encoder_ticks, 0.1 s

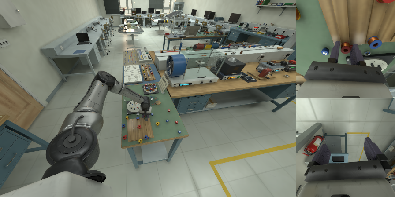R joints 10 112 4 107 115 -96 17, 363 -514 478, 0 0 -100, 0 100 0, 94. L joints 76 81 -119 94 83 -48 78, 353 566 27, 0 0 -100, -88 47 0, 32. Torso joints 463. Base. Head 69 45. Camera 189 76 751, 25 67 -70, 93 -36 0
2158,3325,2088,3263,3357,954,2240,94,2916,2975,691,3119,2996,1504,2931,32,463,0,0,2048,2834,2555

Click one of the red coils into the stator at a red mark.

2158,3325,2089,3263,3357,954,2240,94,2916,2975,691,3119,2997,1504,2931,0,463,0,0,2048,2834,2555
